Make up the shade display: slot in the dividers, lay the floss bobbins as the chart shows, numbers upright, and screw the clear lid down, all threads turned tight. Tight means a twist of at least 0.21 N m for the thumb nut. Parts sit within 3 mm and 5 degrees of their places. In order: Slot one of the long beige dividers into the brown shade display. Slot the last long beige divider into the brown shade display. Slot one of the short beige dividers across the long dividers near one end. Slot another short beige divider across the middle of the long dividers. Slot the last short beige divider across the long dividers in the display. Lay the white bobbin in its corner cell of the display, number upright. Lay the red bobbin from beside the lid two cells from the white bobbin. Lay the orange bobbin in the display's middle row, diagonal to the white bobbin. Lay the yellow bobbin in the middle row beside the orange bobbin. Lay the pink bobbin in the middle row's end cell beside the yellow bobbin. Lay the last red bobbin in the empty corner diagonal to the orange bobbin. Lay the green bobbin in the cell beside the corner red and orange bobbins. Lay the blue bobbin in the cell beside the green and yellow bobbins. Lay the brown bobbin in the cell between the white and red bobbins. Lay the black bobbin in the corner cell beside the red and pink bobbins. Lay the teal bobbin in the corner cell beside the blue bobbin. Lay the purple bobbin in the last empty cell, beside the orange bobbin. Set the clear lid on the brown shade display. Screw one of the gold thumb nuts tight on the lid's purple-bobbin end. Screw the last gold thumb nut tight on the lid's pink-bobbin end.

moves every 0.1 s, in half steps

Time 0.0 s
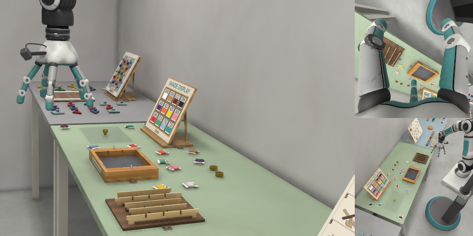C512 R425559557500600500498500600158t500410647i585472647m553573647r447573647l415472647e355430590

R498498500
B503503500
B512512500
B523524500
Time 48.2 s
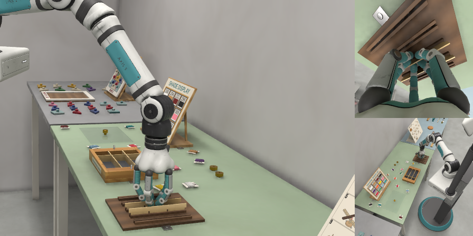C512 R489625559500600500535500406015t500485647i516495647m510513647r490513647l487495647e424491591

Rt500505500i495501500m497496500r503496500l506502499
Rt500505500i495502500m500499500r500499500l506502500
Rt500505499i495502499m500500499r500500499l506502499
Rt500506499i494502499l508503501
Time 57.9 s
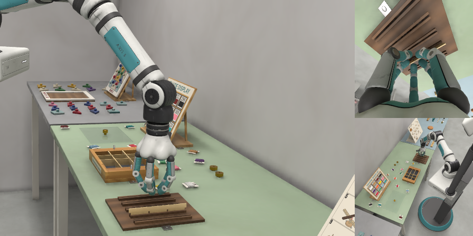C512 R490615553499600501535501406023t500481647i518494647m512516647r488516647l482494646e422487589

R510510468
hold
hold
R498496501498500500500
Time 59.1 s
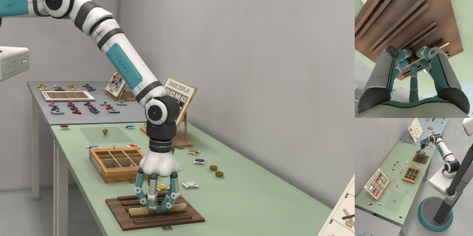C512 R492625550500600500535500406029t500478647i521493647m513518647r487519647l479493646e423497588

hold
R498500501
hold
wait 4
R497496503
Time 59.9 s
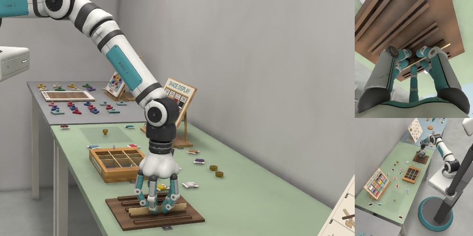C512 R492625550500600500535500406029t500478647i521493647m513519647r487519647l479493646e424497588

hold
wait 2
Rt500503500i497501500m498498500r502498500l502500500
Rt500505500i495502500m497496500r503496500l504501500
Rt500505500i494502500m497496500r503496500l504501500
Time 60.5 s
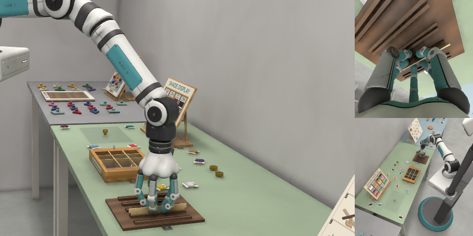C512 R492625551500600500535500406025t500480647i519494647m512517647r488517647l480494647e424497588

Rt500505500i494502500m497495500r503496500l505502500
Rt500505500i494502500m497495500r503495500l505502500
Rt500505500i494502500m500499500r500499500l505502500
Rt500505500i494502499m500500499l505502500
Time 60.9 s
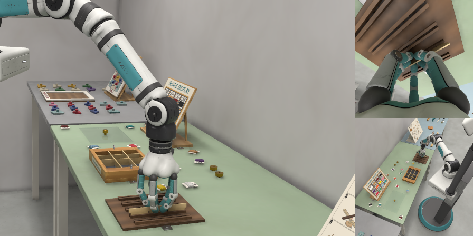C512 R492625551500600500535500406017t500486647i514496647m510514648r490514648l485495647e424497588

Rt500505500i493502499l505501500
Rt500506500i492502501l505501500
Rt500506499i492502501l506501499
Rt500507498l508502501
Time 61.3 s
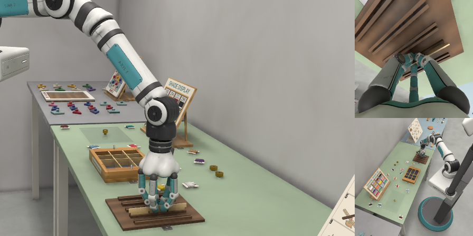C512 R492625551500600500535500406016t500490649i508498650m510515647r489515647l489497648e424496588

Rt500505498i494501498m499498499r502497499l508502501
Rt500507496i491501495m497494497r504494497l507501495
Rt500506496i492502495
hold
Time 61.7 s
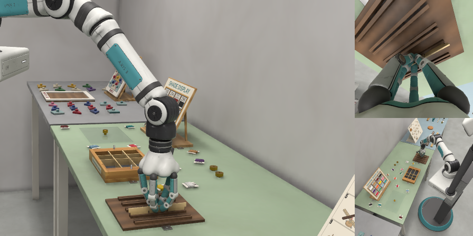C512 R492625551500600500535500406013t500491648i507499650m509514646r490514647l491499649e424497588

hold
Ri493502496m498496498
R496492499t500505497l505501497
R496468499
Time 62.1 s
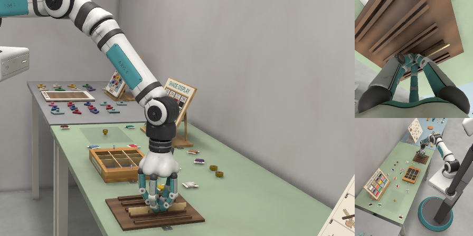C512 R492624551500600500535500406013t500491648i507500649m509514646r491514647l491499647e423496588

R495442513i493502496
R483428543t500504497
R473436576i494503496
R465462598
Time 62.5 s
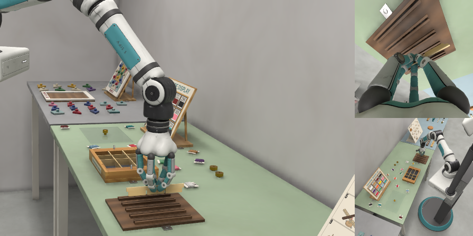C512 R489612559500600500535500406013t500490647i507500649m509515646r491514647l491499647e421481593

R459486611502500500500
R458496615l504501497
R459496613i494503497
R459498613502500500500t500504497
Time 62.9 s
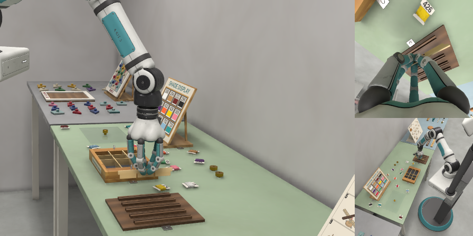C512 R482610580500600501535500406013t500490647i508500649m509515646r491514647l491499647e420468604

R457498613504500501500
R457498613i495504497
R459498613t500504498
R458498615501500502500l504502498
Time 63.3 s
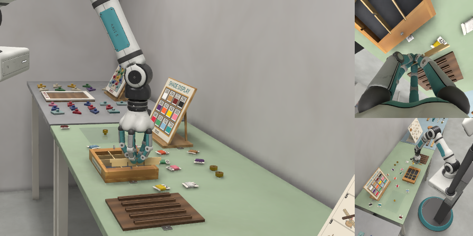C512 R472610608500600502535502406013t500490646i507500649m509515646r491514647l491498647e418461617

R459500613503500503500
R459502611
R463512596t500503498
R476526564
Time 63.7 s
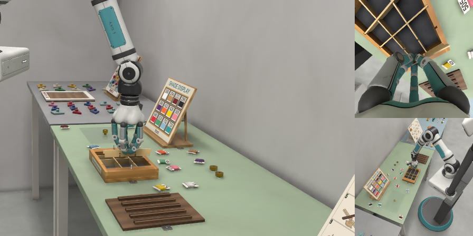C512 R464611632499600502535503407013t500490646i507500649m509515646r491514647l491498647e417458630

R486530531
R494518509
hold
hold
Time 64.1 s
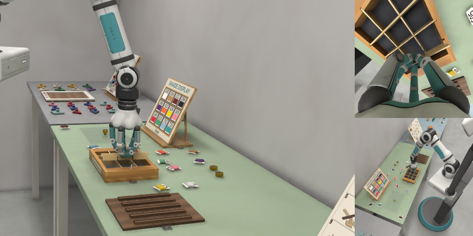C512 R462616636499600503535503406013t500490646i507500649m509515646r491514647l491498647e419461632

hold
Rt500503498
hold
R501498496
hold
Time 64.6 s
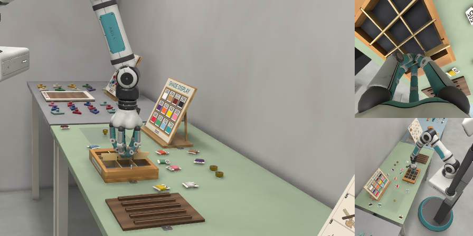C512 R463616636499600503535503407014t500490646i507500649m509515646r491514647l491498647e419461632

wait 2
Ri496504497l503502498
Rt500503498
hold
R499500498502500500500
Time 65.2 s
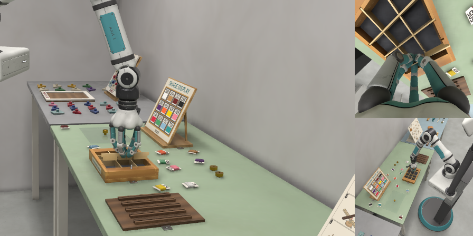C512 R463616636499600503535503407014t500490646i507500649m509515646r491514647l491498647e419461632

R499504496507496506500
R502510492512494509500
R501512494511496507500
R500508498
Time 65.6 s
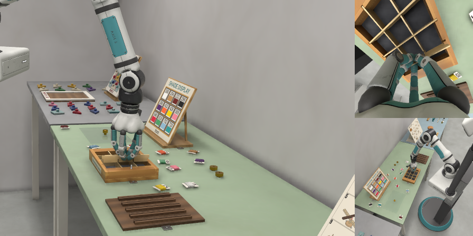C512 R463617635494599509538510408014t500490646i507500649m509515646r491514647l491498647e421464629

R498504500
R500504500
R500508498501500496500i496505497
R499512498503500495500
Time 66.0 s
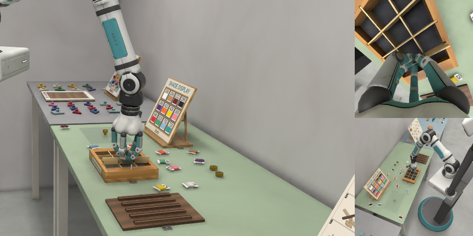C512 R464619636494599510538511408014t500490646i507500649m509515646r491514647l491498647e422465629

R499512498
R498510500
R498506501
R497502503
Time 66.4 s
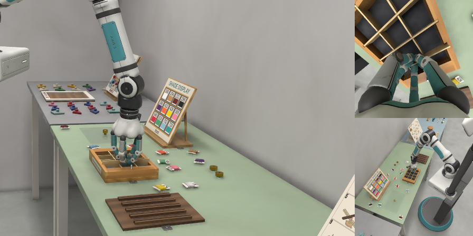C512 R464621636496599511538512408013t500490646i507500648m508515646r491514647l491499647e423467629

R495502505m499495498l503502498
R495502505
R496500501
R495498497
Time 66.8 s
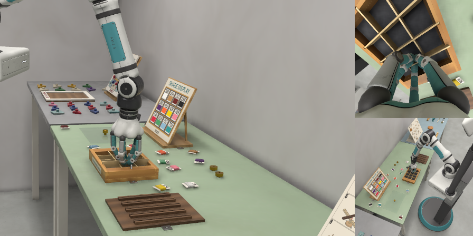C512 R463622636496599511538512408014t500490646i507500649m508515646r492515647l491499646e423467629

R497500495
R500500494
R499502496
R498502500
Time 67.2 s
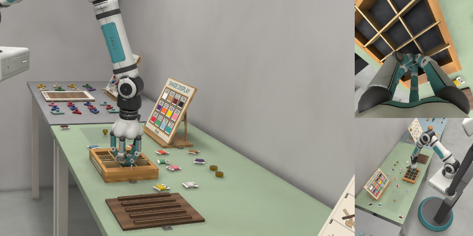C512 R463622636496599511538512408013t500490646i507500649m509515646r492514647l491499646e423467629

R498504500
R498504500
hold
hold
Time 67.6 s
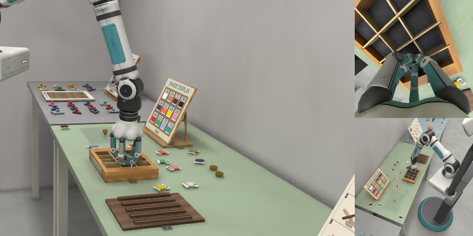C512 R463623636496599511538512408013t500490646i507500649m509515646r492514647l491499646e424468629

R499498498
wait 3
Rt500501498i498504498r501496498l501502498
Rt500495499i505502499m500498499r499498499l496500499
Rt500489500i512499499m502500500r498500500l490498501
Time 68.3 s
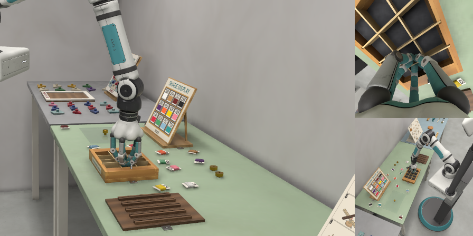C512 R463623636496599511538512408015t500488645i508500648m509515646r492515647l490498646e424468629

Rt500488500i514499499r497501500l489498501
Rt500492501i513497499m503500500l490498501
Rt500498501i511496500r498500500l491497502
R498490500t500501501i509495502l492496503
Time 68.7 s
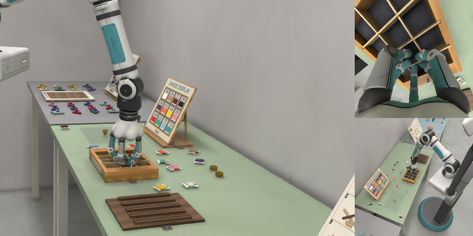C512 R463623636496599511538512408025t500477646i516497644m511516646r489515647l485497644e424468629

R498470500i508495503l492496504
R496456499493500496500t500502500i506496503
R494452499481500493500i500500501m499500500l500500501
R498462501481500493500i497502500l503501499
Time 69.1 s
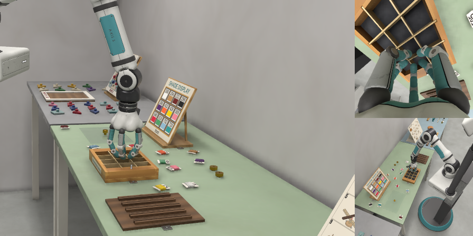C512 R463615636498600505538505408023t500480646i523493647m512515646r488515647l478493648e419461632

R500480502i496502500
R498496500496500499500
Rt500501501i497500500l502500500
hold
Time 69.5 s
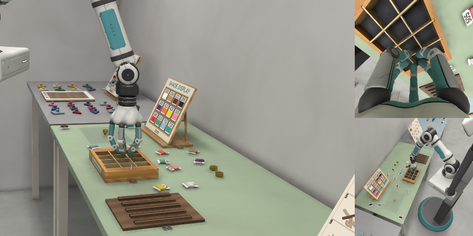C512 R463613636500600500538500408023t500480646i519495647m511515646r488515647l481494647e418459634

Rt500501500l501500500
hold
R503498497502498500500t500499500i501499500m501501500r500501500l499500500
R522498487502488500500t500495500i505498500m503504500r497504500l495499500
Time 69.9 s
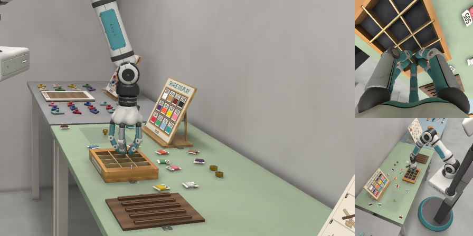C512 R464613636500600500540500408023t500480647i518494647m511516646r488516647l481494647e418459633

R546498474500474500500t500492500i508497500m505507500r495507500l492498500
R576498461500448500500t500490500i510497500m507509500r494509500l490497500
R595498452500426500500t500489500i511497500m507509500r493510500l489496500
R600498449500412498500
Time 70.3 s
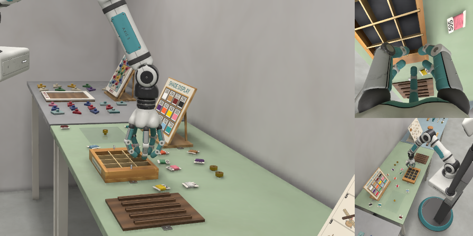C512 R481613627499600500574500433047t500468647i529491647m518525646r482525646l471491647e422466629

R597498452500408498500
R594498454500406498500
R593500451499406498500
R597504452498408500500
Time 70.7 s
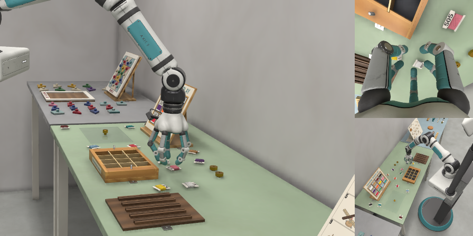C512 R502613617500600500600500496053t500466647i532490647m520527646r480528646l467489647e428478623

R597510452500416500500
R575522463500436498500
R548530475500458498500
R524520487499480498500
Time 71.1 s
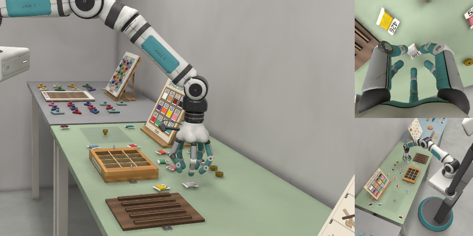C512 R516619610499600500593501537053t500466647i532490647m520527646r479528646l467489647e433496620

R507506496
hold
R498498501500500498500
hold
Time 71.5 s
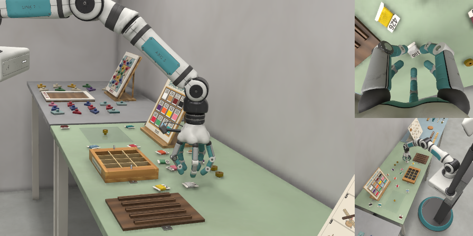C512 R517619610500600500592500538053t500466647i532490647m520527646r479528646l467489647e434498620

hold
R499498498
hold
R497498497
hold
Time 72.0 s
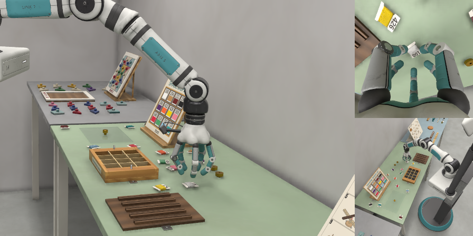C512 R517619610500600500592500538053t500466647i532490647m520527646r479528646l467489647e434498619

R498498500500498500500
R498498500
R498498500500500500500
R498502500
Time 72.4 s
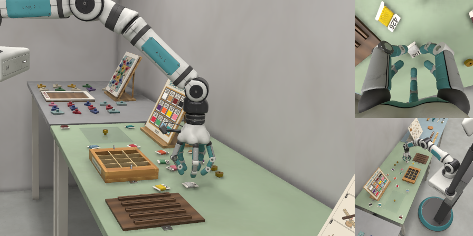C512 R517619610500600500592500539053t500466647i532490647m520527646r479528646l467489647e434498619

R498520500
R498538500
R498540500
R498532500
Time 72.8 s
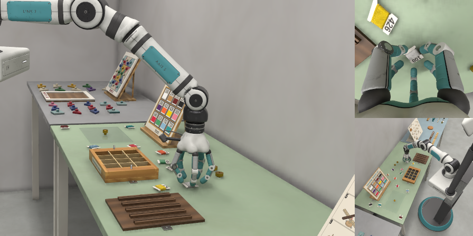C512 R517627610500600500592500539053t500466647i532490647m520527646r479528646l467489647e434504619

R498520500
R496510499
R498502500
hold
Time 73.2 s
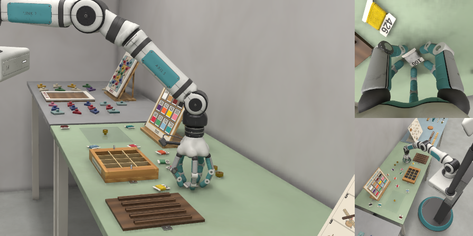C512 R517629610500600500592500539053t500466647i532490647m520527646r479528646l467489647e435506619

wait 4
R496498499
hold
hold
hold
Rt500503500i496501500m498498500r502497500l504501500
Rt500505500i495501500m497497500r503496500l505502500
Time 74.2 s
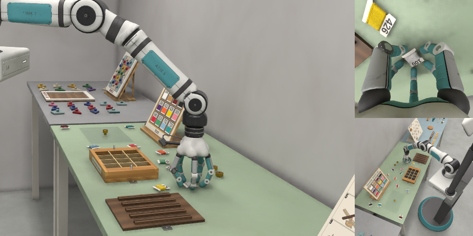C512 R517629610500600500592500539053t500466647i532490647m520527646r479528646l467489647e435506619

Rt500505500i495501500m497497500l505502500
Rt500505500i495502500m498496500r503496500l505502500
Rt500505500i495502500m498496500r503496500l505502500
Rt500500499i495502500m499499500r501498500l506502500
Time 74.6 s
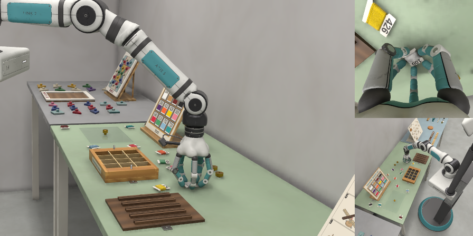C512 R517629610500600500592500539043t500471647i526491647m517524647r483524647l473491647e435506619

Rt500499500i494502500m501501500r500501500l506502500
Ri499500500l503501500
Rt500505499i495501497m497495498r504495498l505501497
Rt500508497i491502495m494492496r506491496l508502495
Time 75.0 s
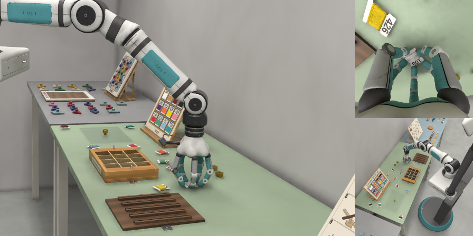C512 R517629610500600500592500539040t500472647i524493647m516523646r484523646l477493647e435506619

Rm495492497
Rm497495498r503494497l508502496
Rr502495498
Rm497495498r503494498
hold
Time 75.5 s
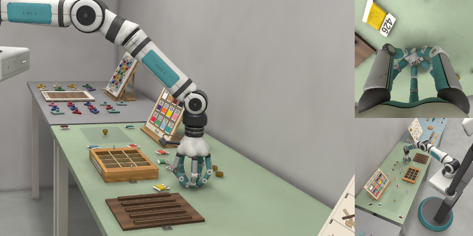C512 R517629610500600500592500539036t500475645i523493646m515522646r485521646l477493646e435506619

R496488501
R496466501
R487440511
R467424531
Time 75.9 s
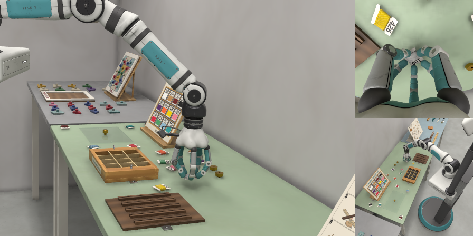C512 R515621612500600500592500539034t500476645i523492646m515521646r486521646l477493646e434499620

R446432557
R429458577
R418484587500502502500
R415494590
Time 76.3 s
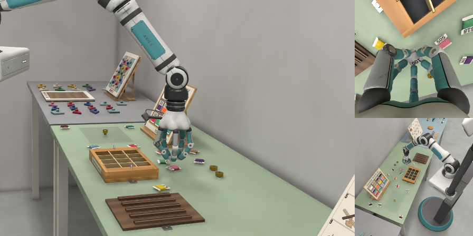C512 R502613626500600500592500538034t500476645i523492646m515521646r486520646l477493646e429479628

R415498590502502500500
R416498588502502500500
R416498588
R415498590500502500500
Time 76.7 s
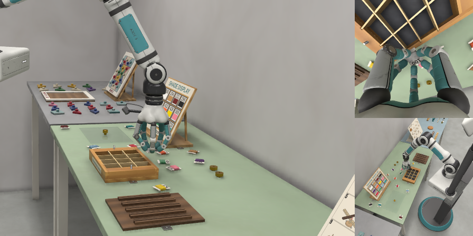C512 R484613646501600500593500537034t500476645i523492646m515521646r486520646l477493646e423469639

R416500588
R419502585
R433510568501502502500
R456522543
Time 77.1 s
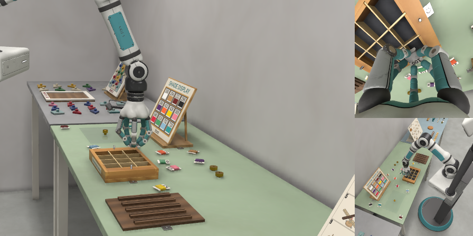C512 R467615665500600499594500535034t500476645i523492646m515521646r486520646l477493646e418464650

R479522519
hold
hold
R499498498
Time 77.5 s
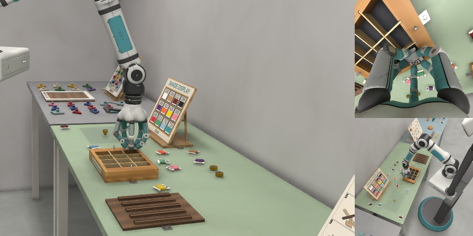C512 R465617667500600500594500535034t500476645i523492646m515521646r486520646l477493646e418465652

hold
R500502498
R502510499
R502516499500498500500
